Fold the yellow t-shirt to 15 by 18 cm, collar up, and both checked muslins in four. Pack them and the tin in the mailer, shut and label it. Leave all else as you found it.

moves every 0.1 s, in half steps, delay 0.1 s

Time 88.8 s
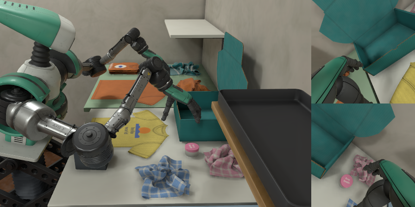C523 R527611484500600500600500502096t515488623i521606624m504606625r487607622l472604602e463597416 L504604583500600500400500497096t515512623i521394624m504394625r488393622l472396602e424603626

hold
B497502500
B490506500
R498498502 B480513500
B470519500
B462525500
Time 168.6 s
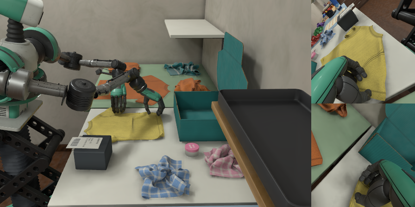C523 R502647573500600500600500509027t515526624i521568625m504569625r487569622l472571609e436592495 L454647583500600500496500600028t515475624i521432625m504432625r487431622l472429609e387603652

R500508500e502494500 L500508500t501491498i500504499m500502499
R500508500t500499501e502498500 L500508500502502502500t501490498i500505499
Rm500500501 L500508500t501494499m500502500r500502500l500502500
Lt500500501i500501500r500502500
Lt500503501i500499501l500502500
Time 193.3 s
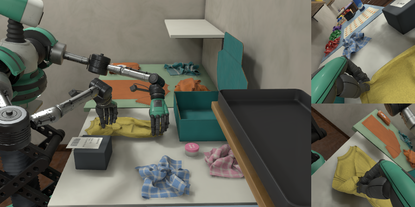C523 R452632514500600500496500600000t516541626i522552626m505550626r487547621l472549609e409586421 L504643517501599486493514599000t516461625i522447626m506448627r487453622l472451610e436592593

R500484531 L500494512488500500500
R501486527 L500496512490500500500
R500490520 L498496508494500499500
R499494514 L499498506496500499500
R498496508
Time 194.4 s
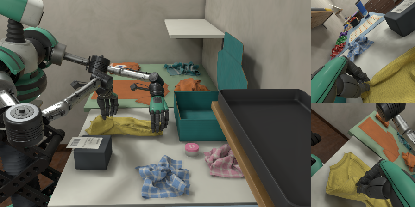C523 R452628523500600500497500600000t516541626i522552626m505550626r487547621l472549609e415587426 L504641520501597475494525597000t516461625i522447626m506448627r487453622l472451610e434596599

R500506531494500499500 L499500514488500500500
R500510533492500498500 L499502516486500499500
R500512533492500500500 L499500514486500499500
R498516530492500500500 L499502514486500499500
R499516528492500498500t505544476 L499500514486500499500
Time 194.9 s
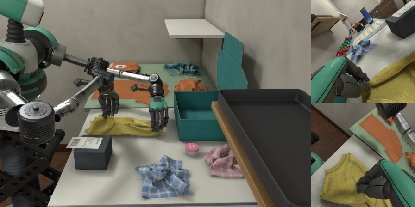C523 R452630530500600494496506600000t516542626i522552626m505550626r487547621l472549609e422589433 L504642523502594465494535593000t516461625i522447626m506448627r487453622l472451610e432599602

R499518528494500499500 L499502514486500499500
R499520526494500499500 L500502512488500498500
R499524524492500498500 L500504512488500500500
R498526520492500498500 L500504512488500500500
R499526518494500499500e514500523 L498506510490500500500
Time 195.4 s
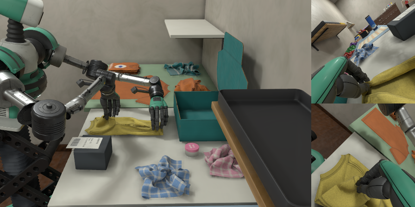C523 R452635537500599488496512599000t516542626i522552626m505550626r487547621l472549609e427590441 L504642526503589454494546589000t516461625i522447627m506448627r487453622l472451610e429603605

R499524514494500501500 L498506508492500498500
R500518510 L499502506492500498500
R499512506498500500500 L499502504e499500504
R497506504 L500502502
hold
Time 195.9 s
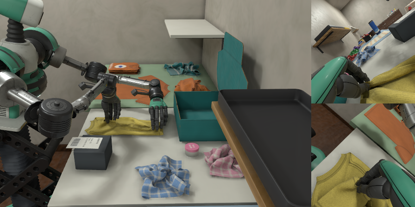C523 R452641540500599483496517598000t516542626i522552626m505550626r487547621l472549609e429591445 L503643528503585448494552585000t516461625i522447627m506448627r487453622l472451610e428606606

hold
R500500500
hold
R500500502
R497500506
R496500511 L500498502498500500500
R495502513
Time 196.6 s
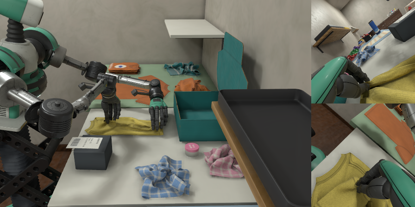C523 R451641541500599483496517598000t516542626i522552626m505550626r487547621l472549609e430591446 L503643528503585448494552585000t516461625i522447627m506448627r487453622l472451610e428605606

R495502515 L499500504
R493502515
R493502513
R496502511
R496500509 L500498502
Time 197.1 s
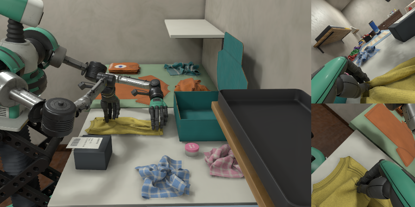C523 R450642544500599483496517598000t516542626i522552626m505550626r487547621l472549609e431592448 L503643529503585447494553585000t516461625i522447627m506448627r487453622l472451610e428606606

R497500506
hold
R500500502
hold
L500500500
hold
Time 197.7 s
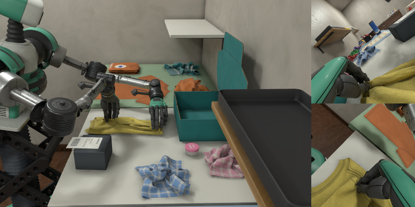C523 R450642546500599483496517598000t516542626i522552626m505550626r487547621l472549609e431592450 L503643529503585447494553585000t516461625i522447627m506448627r487453622l472451610e428606606

Ri497475488 Lt505459477m500516491
Rt503531485i498484493m500493495r500504501l499505501 L500500500502500500500t503470485i497517492m499510494r500496500l499496500
Rt500506496i499501498m499507499r500511501l499510501 L500500502504500501500t501491495i499499499m499497497r500490500l499490500
R500498502502500500500t499488499i499510500m499515500r500515501l500516500 L500498502506500501500t501508499i500489500m501490498r500485501l500485500
Rt499484499i499512499m500513500r501511500 L499498504506500501500t502511499i504486500m501488498r500490500l500487500
R500500502502500500500t500481499i498514498m500513499r501508499l501507499 L499498504504500499500t500514501i502490499m501488500r500491500l500493500
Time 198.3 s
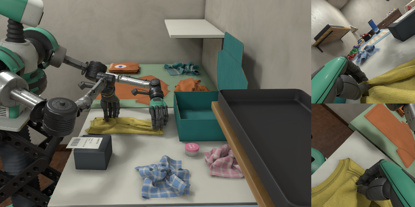C523 R450642546500599484496516599000t515542624i522556626m504556625r487557622l472558610e431593450 L503643529503586449494551586001t515460623i520443626m504444625r487444622l471442610e428605606

R500500502502500500500t500491499i499507499m500505499r500506499l500506500 L499498504504500499500t500507501i501497499m500495500l501496500
R500500502504500501500t500498500i499502500l500504500 L500498502504500501500t500501500i500502499
L500498502506500501500t500499500
L500500502m500501500
Rm500499500
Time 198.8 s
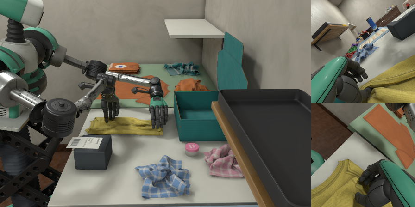C523 R450642547500599486496514599026t515526624i521567625m504567625r487566621l472568609e431593449 L503643530502588453494547588021t515471624i521435625m504435625r487436622l473434610e429604607

hold
hold
R499490504504500499500 L497496514504500501500
R498478508506500499500 L497492528508500500500
R499464504508504500500 L498484544514498501500
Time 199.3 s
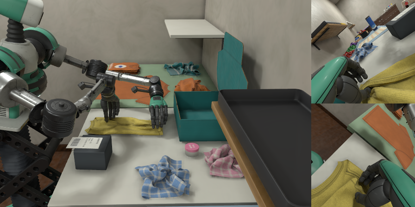C523 R450641547500599488496512599024t515527624i521566625m504566625r487567621l472569609e431593449 L503643532502589455494545589020t515471624i521436625m504436625r487436622l473434610e429603608

R503456496510508500500 L494476550518494501500
R506454481510512500500 L490466551520492504500
R511454465508514500500 L485462546520490504500e491466555
R513456454506516499500 L482460541518490503500
R516460450506516501500 L478460539518490501500
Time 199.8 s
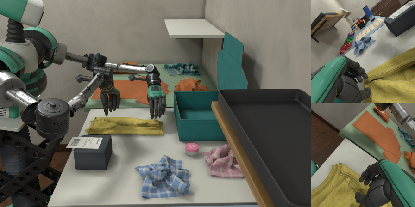C523 R451630543500600496506504600024t515527624i521566625m504566625r487567621l472569609e428591443 L501635545503595470487530595020t515471624i521436625m504436625r487435622l473434610e427598620

R516464448506516501500 L478462539518490501500
R518466448506516499500 L476464538518490503500
R518468450504518501500 L472466541513484505500
R519470453500522500500 L469466545511478504500
R519472455498522500500e477474469 L467468547509476504500
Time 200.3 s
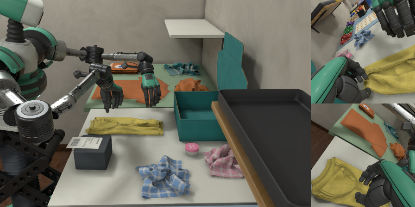C523 R456621530500600501521500598024t515527624i521566625m504566625r487567621l472569609e420587431 L495626556504599485475516595020t515471624i521436625m504436625r487435622l473434610e422590632

R519474455500522500500 L463470544507476505500
R519474455500522500500 L460472541507478505500
R520476457500522500500 L458474541507478505500
R522478459500522500500 L458476541507478503500
R522480459500522502500 L456478540507478503500e453470542
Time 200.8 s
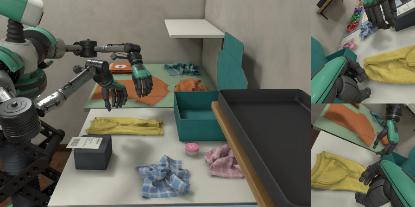C523 R461614518500600501541499591024t515527624i521566625m504566625r487567621l472569609e414582423 L485619568503600492455508589020t515471624i521436625m504436625r487435622l473434610e412584645

R522484461498522500500 L452478538507478503500
R522486461498520500500 L450480535507478505500
R519488465500518500500 L453484532505480505500
R518490469500516500500 L458486529506482503500
R515496476500514500500 L467490522506486503500
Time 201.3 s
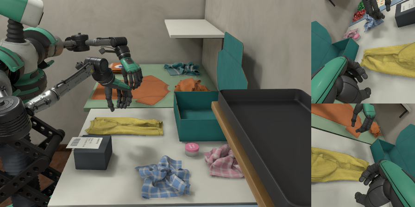C523 R467610508500600500557500582024t515527624i521566625m504566625r487567621l472569609e409579419 L472614577501600498438502578020t515471624i521436625m504436625r487435622l473434610e399578655

R509498483500510500500 L477492516504490503500
L488496508
R502498498
hold
L500500500
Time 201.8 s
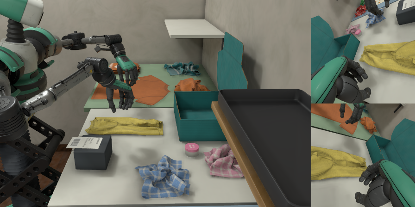C523 R468610505500600500561500579024t515527624i521566625m504566625r487567621l472569609e407578418 L468612580500600500433500575020t515471624i521436625m504436625r487435622l473434610e394576657

B499500500
B491500500
B476500500
B459500500
L486492499 B449500500
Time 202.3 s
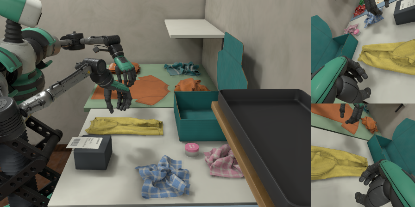C523 R464611505499600500561501579024t515527624i521566625m504566625r487567621l472569609e403578418 L464614580499600500433499575020t515471624i521436625m504436625r487435622l473434610e390576657

B446500500
B450500500
B462500500
B479500500
hold
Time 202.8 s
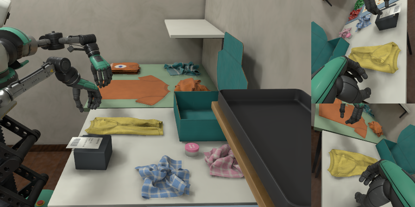C523 R437609505500600500561500579024t515527624i521566625m504566625r487567621l472569609e378578417 L436612579500600500433500575020t515471624i521436625m504436625r487435622l473434610e365576657

hold
hold
hold
hold
hold
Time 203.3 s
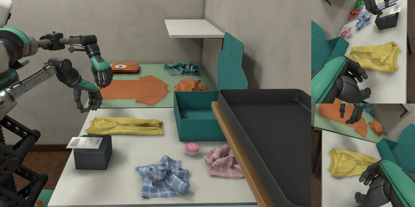C523 R438610505500600500561500579024t515527624i521566625m504566625r487567621l472569609e377578417 L438613580499600500433499575020t515471624i521436625m504436625r487435622l473434610e364576657

hold
hold
hold
hold
R497508507502504498500t500497500i500503500m500504500r500504500l500504500 L498508491498496498500t500503500i500496500m500496500r500496500l500496500
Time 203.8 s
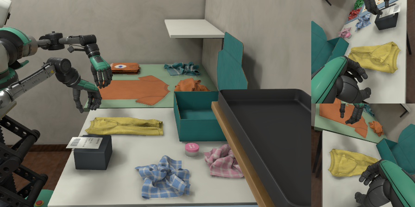C523 R438610505500600500561500579024t515527624i521566625m504566625r487567621l472569609e376578417 L437613580499600500433499575020t515471624i521436625m504436625r487435622l473434610e363576657

R495518517505506495500t500496500i500504500 L495518483497494495500t500506500i500494500m500494500r500494500l500493500
R495532527505510493500t500497500 L493528472493490493500
R494538531508514491500 L492532466492486490500
R491542535508514491500 L491536464492486490500
R489540537508514491500 L491534462492486490500
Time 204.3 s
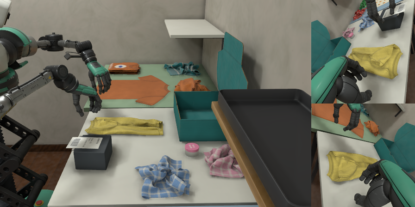C523 R437617511505600505567493574032t515524624i521570625m504570625r487571621l472572609e376581418 L436619573505600496428507569032t515476624i521430625m504430625r487430622l473427610e363578657

R491540537508514491500 L493536462492486490500
R493540537510516490500 L493538462492486490500
R491542535510516490500 L491536462492486490500
R491540537508514489500 L491534462492486490500
R492538533508512491500 L492532466492486490500
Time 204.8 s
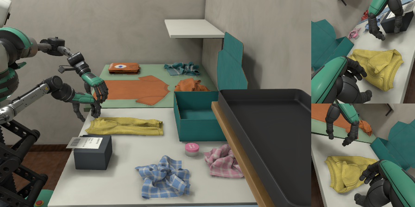C523 R435628520515598511575482563032t515524624i521570625m504570625r487571621l472573609e377588420 L435628563515598490421518558032t515477624i521430625m504430625r487430622l473427610e364583655

R492534529507512493500 L494530470494488491500
R494526523505510493500 L494524477495490493500
R495518517503506494500 L497516483497494495500
R498510510 L498506489496496497500
hold
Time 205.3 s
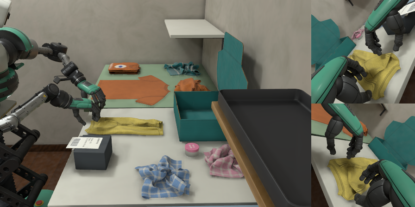C523 R433635527521597515579474556032t515524624i521570625m504570625r487571621l472573609e379597424 L434635556522597487417525550032t515477624i521430625m504430625r487430622l473427610e366590653

L500500500
hold
Rt500497500i500503500m500503500r500503500l500503500 Lt500503500i500497500m500497500r500497500l500497500
R500504500 L500504500
R500510500 L500510500r500497500
R498516502500500502500 L500516500502500500500
R498518502 L502520502
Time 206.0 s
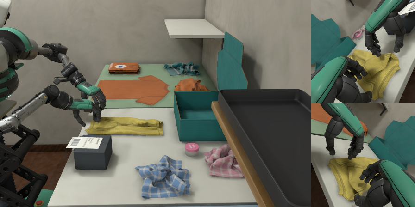C523 R434636527521597515579474556037t515521624i521573625m504573625r487573622l472575609e378597425 L434636556522597486417526549037t515479624i521427625m504427625r487427622l473424610e366591652

R500520502 L502522502502500502500
R500522502500500502500e503504505 L502522502
R499522504e505502505 L502520502502500502500e502500498
R500522502498500502500 L502520502
R500520502 L502518502
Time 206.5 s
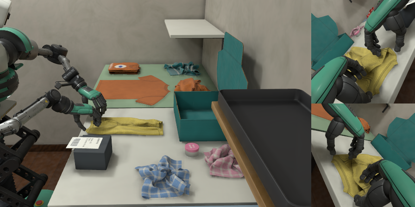C523 R433641528519597514579476556037t515521624i521573625m504573625r487574622l472575609e379599425 L434641557521597488417524550038t515479624i521427625m504427625r487426622l473424610e366593652

R500518500 L502518502500500502500
R500512502 L502514502
R500508502500500502500 L500510500
R500504500
R500502500 L500502500
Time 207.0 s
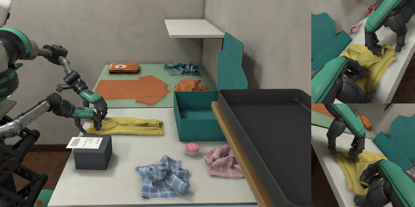C523 R433646528519597513580477556037t515521624i521573625m504573625r487574622l472575609e379600426 L434646557520597488416523550038t515479624i521427625m504427625r487426622l473424610e366594651

hold
R500502500t500499500
Rt501502500i500498500m500498500r500497500l500498500 Lt501498500i500502500m500502500r500503500l500501500
Rt500505500i500495500m500496500r500495500l500495500 L502502500t500495500i500504500m500505500r500506500l500503500
R502502502t500504500m500496500 L502504498
R504502503t500504500i500495500m500496500r500495500l500495500 L505504497i500504500m500505500r500506500l500503500
R504502503t500503500i500495500m500496500r500495500l500495500 Lt500497500i500504500m500505500r500506500l500503500
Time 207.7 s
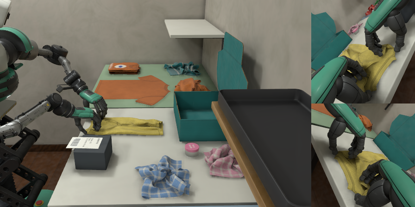C523 R433646528518597513580478556031t515524624i521570625m504571625r487570622l472572609e379600427 L435646557519597488416523550032t515476624i521429625m504430625r487430622l473426610e367594651

R506502503i500495500m500496500r500495500l501494500 L504502499i500504500r500506500l500504500
Rt500503500i500495500m500496500r500495500l501494500 L504504499t500497500i500504500m500505500r500506500l500504500
R504504501t500503500i500495500m500496500r500495500l500494500 L505504497t500497500i500504500m500505500r500506500l500505500
R504504501t500503500i500495500m500496500r500495500l500494500 Li500504500m500505500r500506500l500505500
R504504503t500503500i500495500m500496500r500495500l500494500 L505504497t500497500i500504500m500505500r500506500l500506500
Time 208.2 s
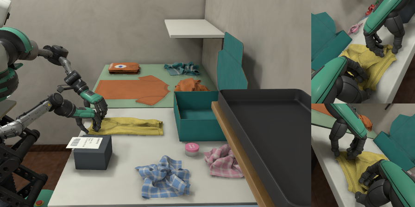C523 R434646529518597513580478556021t515528624i521563625m504565625r487563622l473564609e379601427 L435646557519597488416523550021t515472624i521435625m504436625r487439622l473431610e367595650

R506504503t500503500i500495500m500496500r500495500l500494500 Lt500497500i500504500m500505500r500506500l500506500
Rt500503500i500495500m500495500r500495500l500494500 L504504499i500504500m500505500r500506500l500506500
R504504501t500503500i500495500m500495500r500495500l500494500 L504504499t500497501i500504500m500505500r500506499l500506499
R504504503t500503501i500494500m500495500r500495500l500494500 L504504499t500497501i500505500m500505500r500506499l500506499
R506504503t500503500i500494499m500495500r500495500l500495500 L504504499t500496500i500505500m500505499l500506500
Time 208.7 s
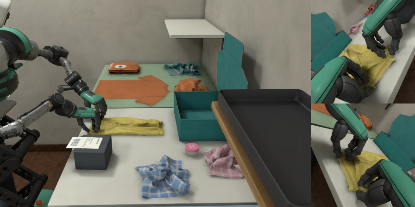C523 R435646529518597513580478556008t515533624i521555626m504557625r487555622l472554610e380601428 L436646556519597488416523550010t515468624i521442625m504444626r487449622l472441610e368595650

Rt500504501i500494499m500495500r500494500 Lt500495500i500505500m500506500
Rt500505500i500495499m500495500 Lt500494500i500505500m500506500l500505500
Rt500505500m500495500 L502504500i500505500m500506500l500505500
Rt500507500m500494500 L502504500t500494500i500506499
Rt500504499i500498499m500498499 Lt499492500m500502499
